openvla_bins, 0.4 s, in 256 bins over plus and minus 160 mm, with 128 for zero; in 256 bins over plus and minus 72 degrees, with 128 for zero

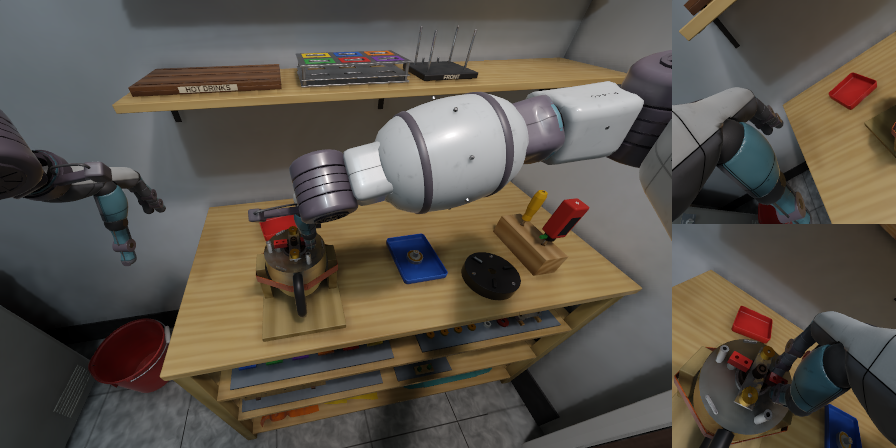R -57 30 593, 0 71 71, -16 -70 70, 0, tips 26 43 153, 35 70 155, 9 54 83. L -376 8 504, 0 74 67, 18 66 -73, 119, tips 22 14 152, 30 -130 154, 6 -130 154. Base. Head -10 42. Camera 619, 0 -74 -67

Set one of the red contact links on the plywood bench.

128 124 125 128 128 128 0 129 129 128 128 128 128 128 129 127 128 128 128 128 128 128 255 128 128 128 128 128 128 128 128 128 128 128 128 128 128
